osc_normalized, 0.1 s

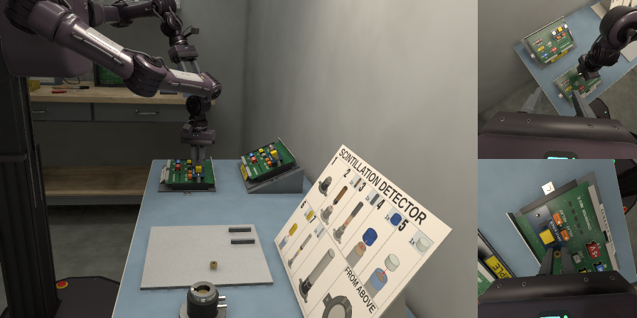R 484 20 865, 0 0 -100, -93 36 0, 14. L 469 211 1139, 38 -33 -87, -65 -76 0, 60. Base. Camera 438 -1280 1321, 14 94 -32, 99 -13 4

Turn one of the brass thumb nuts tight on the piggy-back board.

[0.000, 0.000, 0.000, 0.000, 0.000, 0.000, 0.47, 0.000, 0.000, 0.000, 0.000, 0.000, 0.000, -0.08, 0.000, 0.000, 0.000]
